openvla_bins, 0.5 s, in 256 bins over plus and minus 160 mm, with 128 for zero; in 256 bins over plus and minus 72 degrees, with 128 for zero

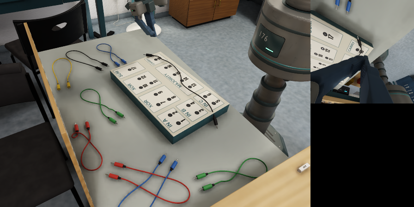R -13 -298 1011, 26 78 57, 64 -58 51, 0. Base. Camera 1402, 3 -72 -70

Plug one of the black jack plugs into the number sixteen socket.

128 139 133 160 117 130 53 128 128 128
